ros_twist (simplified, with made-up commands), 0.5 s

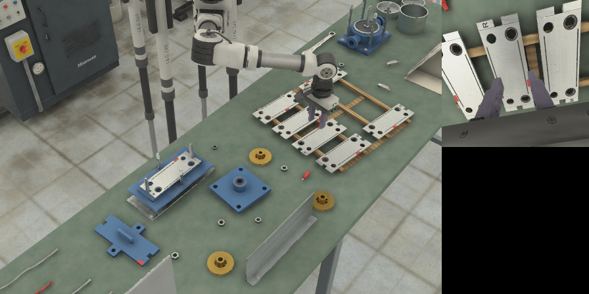R 757 84 89, 0 -1 -100, -99 -15 0, 38. Base. Camera 1719 -847 1280, -61 36 -71, 52 85 -2

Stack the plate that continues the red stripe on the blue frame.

twist: {linear: {x: 0.009, y: 0.057, z: -0.038}, angular: {x: 0.00, y: -0.01, z: -0.02}}
gripper: {position: 0.086}
cmd_vel: {linear: {x: 0.000, y: 0.000}, angular: {z: 0.000}}
